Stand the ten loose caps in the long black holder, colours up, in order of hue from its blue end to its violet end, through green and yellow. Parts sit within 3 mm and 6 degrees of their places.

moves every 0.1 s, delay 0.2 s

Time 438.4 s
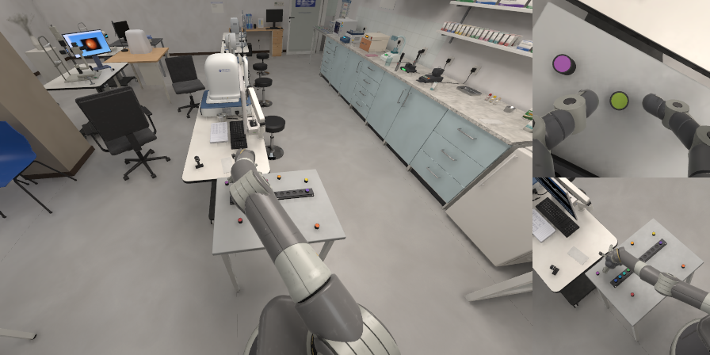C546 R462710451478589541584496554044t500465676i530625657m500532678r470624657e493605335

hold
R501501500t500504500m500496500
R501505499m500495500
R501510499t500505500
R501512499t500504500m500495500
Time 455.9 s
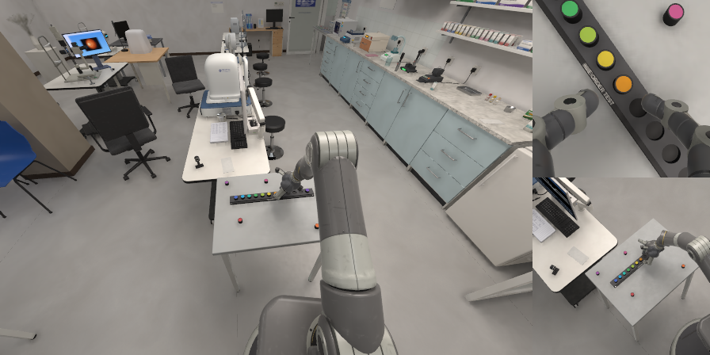C546 R523706422462588528552495586044t500465676i530619662m500532678r470616663e542572339

R538500460499517499500i500504496e520477482
R538500460498517499500i500503497e524479481
R538500460498516500500e526483481
R537501460499516500500i500504496e525485481
R537501461499517499500
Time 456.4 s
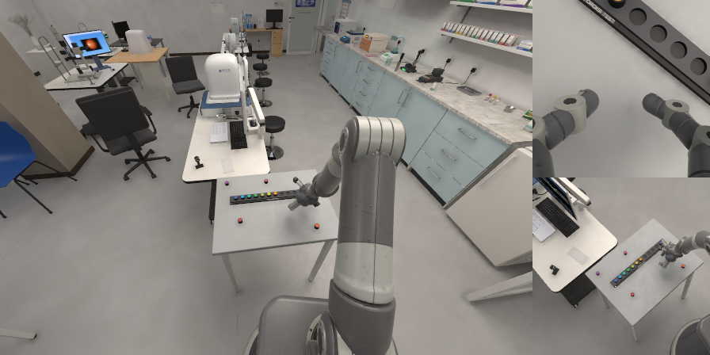C546 R544704400473589537575496566044t500465676i530622659m500532678r470624657e555557328

R536502461498517499500
R533506464498516500500
R529511470499514500500
R519514481499509499500
R509514491499504499500
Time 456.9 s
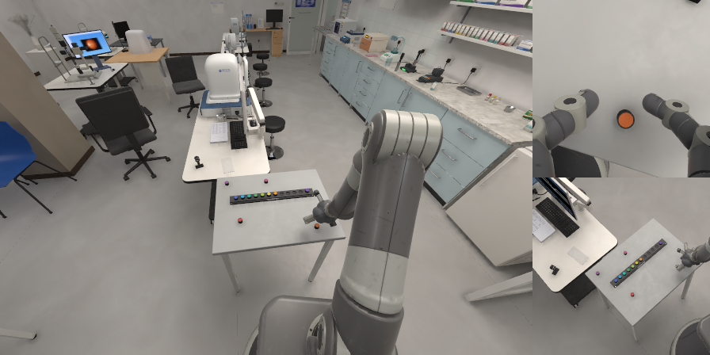C546 R564705380486590541592496540044t500465676i530622659m500532678r470624657e562550320

R503509497
hold
hold
hold
R499505501t500504500i500503497m500495500
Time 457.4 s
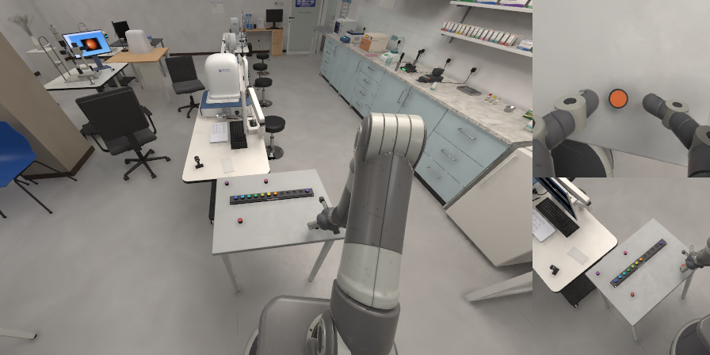C546 R568710376489590541594496534044t500465676i530622659m500532678r470624657e560553323

R499511501
R500513501t500504500m500495500
R500511500t500504500i500503497m500495500
R500508499t500504500m500495500
R500505500t500504500m500495500
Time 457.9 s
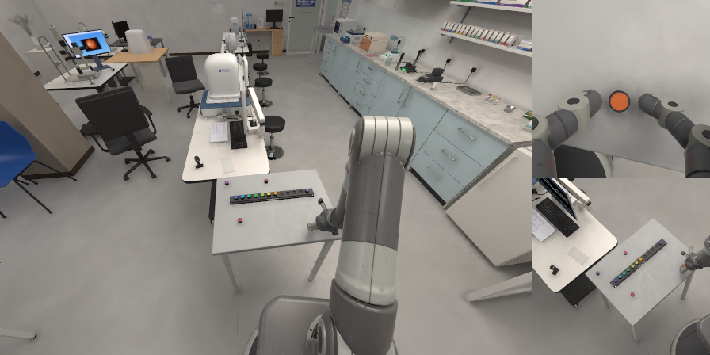C546 R568715376489590541594496535035t500469676i530621660m500527678r470624657e559556326

R500503500t500504500m500495500
Rt500504500m500495500
Rt500504500m500495500
R500498500t500504501m500495500
R499489501t500501500m500498499e504490491
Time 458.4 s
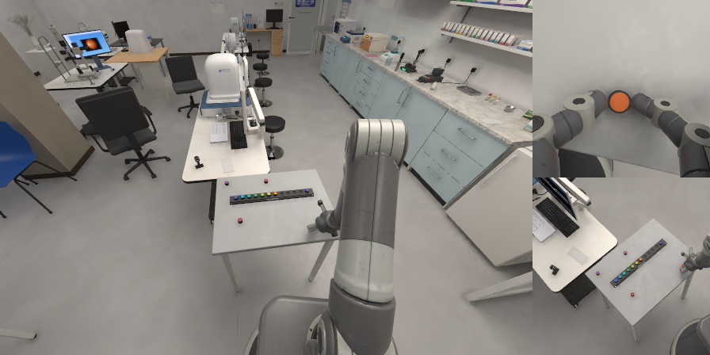C546 R568717376489590541594496534022t500474675i530621661m500520678r470624657e558559329

R496479504500499500500t500503499i500502498m500494497r500497503e505483483
R488474514500496500500t500504498i500498502m500492497r500493506e507482481
R479475526500491500500t500505498i500495504m500492497r500493506
R476484532500489500500i500494504m500492498r500492506
R478493532500488500500i500495504r500492506e510505502
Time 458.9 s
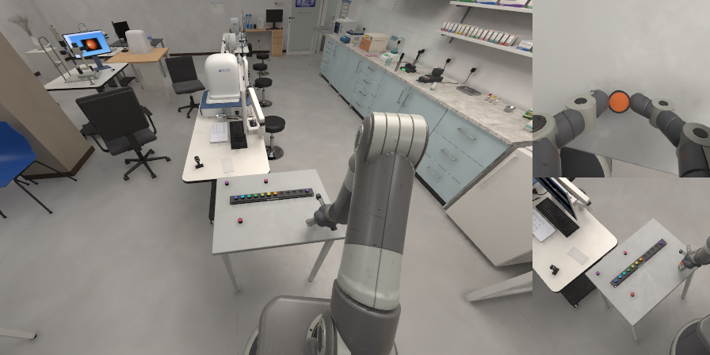C546 R564707381487590541592496539020t500475676i530619662m500518678r470620661e560553323

R477498532500488500500i500494504r500492506e493509511
R473499536500486501500i500493504r500492505e477512517
R469499539500484501500i500496502r500492505e471516520
R468500540500483500500i500495503
R468500541500483500500i500494504r500494503
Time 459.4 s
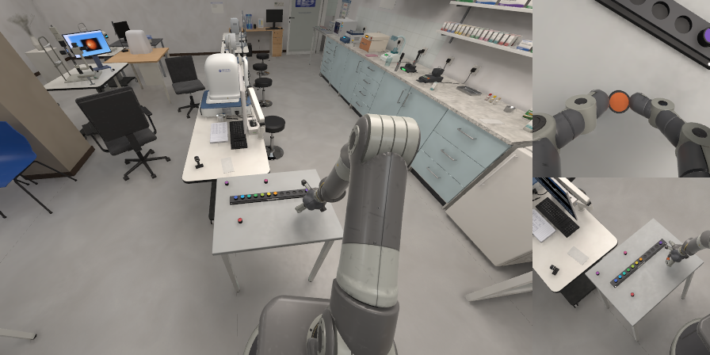C546 R550704399477590537580496560019t500476676i530608670m500518678r470608670e558555325

R468500542500484500500
R469502541501484500500
R472507537501484500500i500499500r500498501
R477511530501487500500
R485513519501492500500
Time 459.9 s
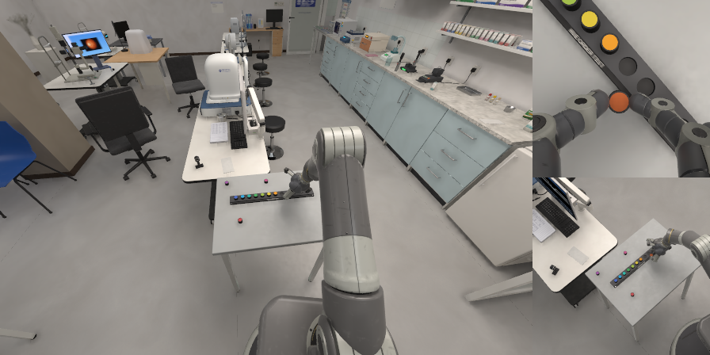C546 R532705422467590527556496583019t500476676i530602673m500518678r470601673e544568336

R493512509501496500500i500498500
R499507503
hold
hold
hold
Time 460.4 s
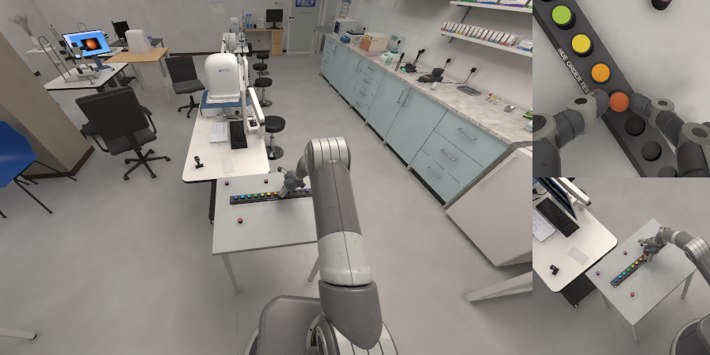C546 R526711429464590523547496588019t500476676i530599673m500518678r470600674e541579342

R500502500
R500504500
R500505500
R500505500
hold
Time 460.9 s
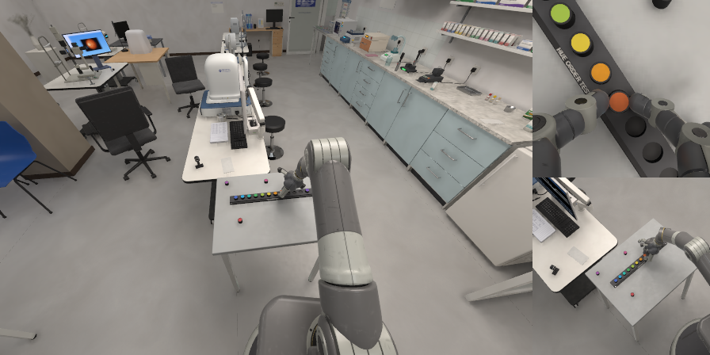C546 R526712429464590524547496588019t500476676i530599673m500518678r470600674e542580343

hold
hold
R501501499t500504499m500494498
R501502500t500501500m500498500
R500502500t500499500m500501500
Rt500498500m500502500
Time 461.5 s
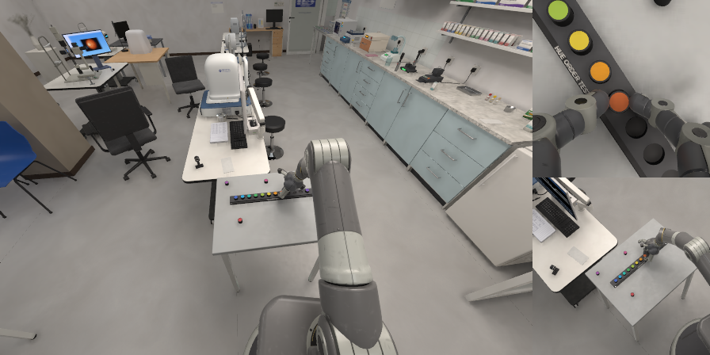C546 R526713429464590524547495588019t500476676i530599673m500518678r470600674e542581343

R500500500t500496500m500503499
R499498499t500495500m500504499
R497489498t500487500i500512494m500512500r500512493
R493479495t500492500i500514492m500511500r500516490
R480478485t500496500i500515490r500516489
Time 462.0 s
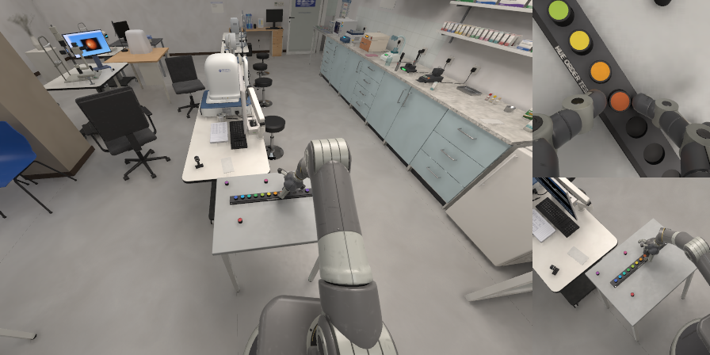C546 R526713428464590523547496588028t500471676i530600673m500523678r470600674e542581343

R466484473i500513490r500513491
R458491468i500510493r500509493e481476484
R457496467500500501500r500506495e481480485
R457499467i500504497e483484487
R457500467r500505496
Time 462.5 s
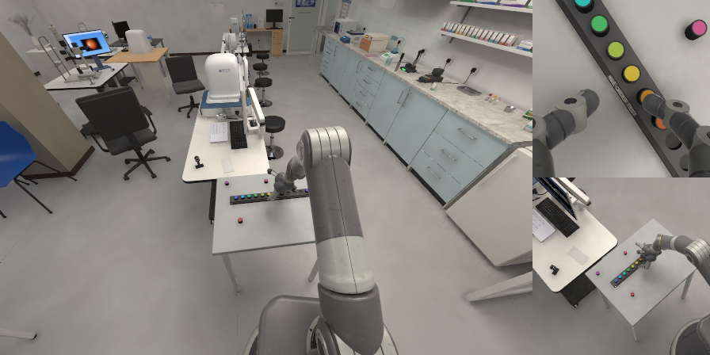C546 R510704417464590524547495588044t500465676i530622659m500533678r470622660e536568336

R457500466
R457500466
R457501466r500501499
R458502467
R461505470
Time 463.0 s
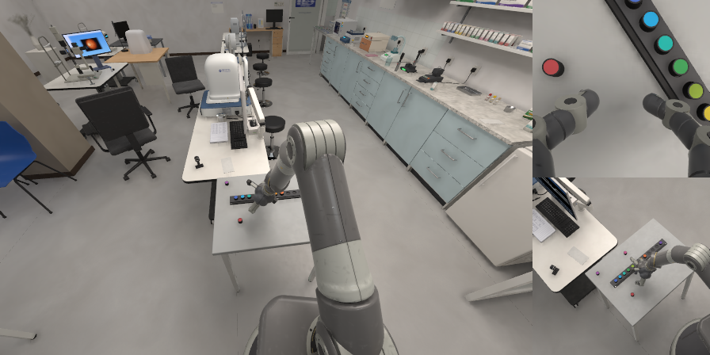C546 R487704398464590524547495588044t500465676i530624657m500533678r470625657e528560329

R467510475
R479514483500499501500
R490514492
R498508498
hold
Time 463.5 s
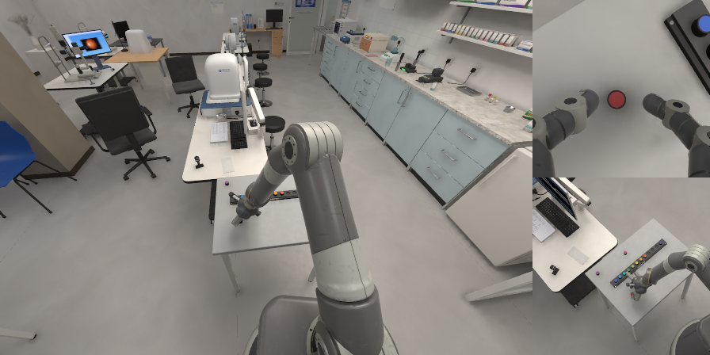C546 R470709384463590524547495588044t500465676i530624657m500533678r470625657e527561329

hold
hold
hold
R500500500
R500503500t500505500m500495500
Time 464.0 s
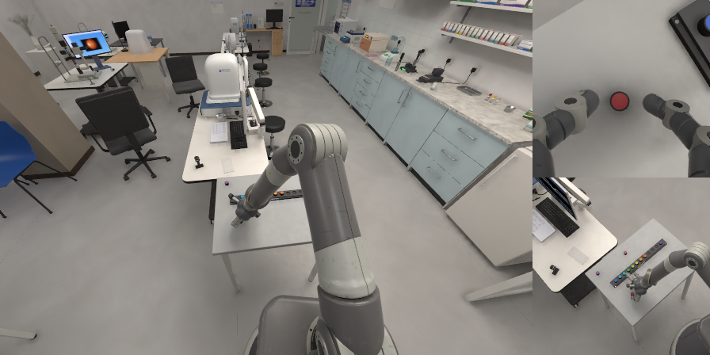C546 R469710384463590524547496588044t500465676i530624657m500533678r470625657e530563331

R501508500
R502511500t500505500m500495500
R501512500t500505500m500495500
R500509501t500505500m500495500
R500506501t500505500m500495500
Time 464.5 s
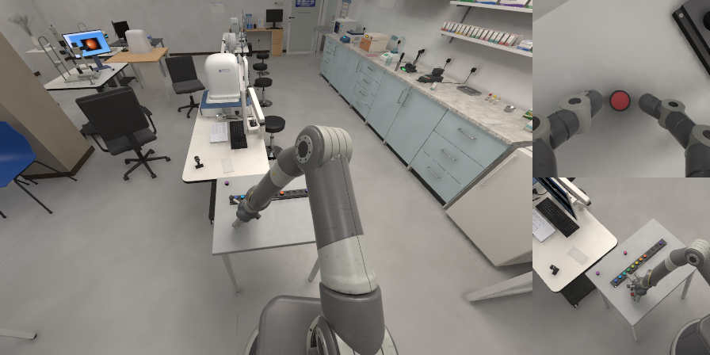C546 R470714384463590524547496588034t500470676i530624657m500528678r470625657e534567334

R500504500t500505500m500495500e509507505
Rt500505500m500495500e507505503
Rt500505500m500495500
Rt500501500m500498499
R501494500t500503498i500498502m500493497r500496503
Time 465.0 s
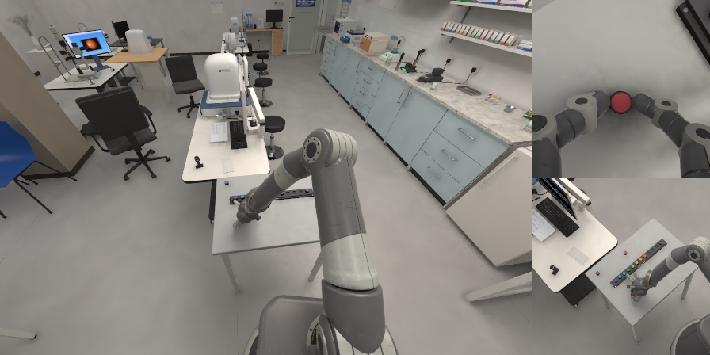C546 R469717384463590524547496588021t500477676i530624657m500521678r470625657e540571338

R502484501i500493506m500492497r500493506
R509475506t500505498i500491508r500493506e458468472
R521470515i500491507r500492506e465470471
R535475524i500493505r500492506
R543487529r500492506
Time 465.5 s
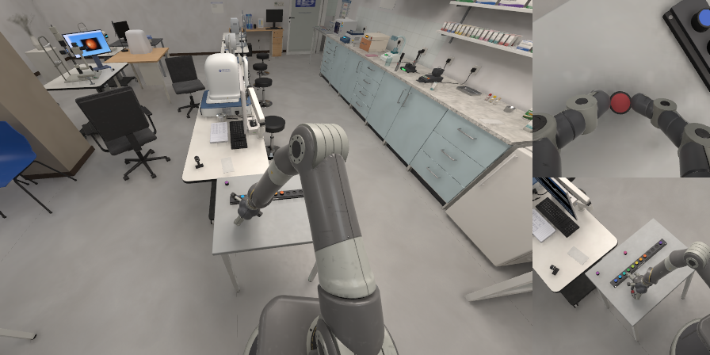C546 R473708386462589524546496588020t500477675i530618663m500520678r470618663e531563332

R545497530r500492505
R544500530
R545500531i500504497r500496503
R546500531i500504497r500495503
R545500530
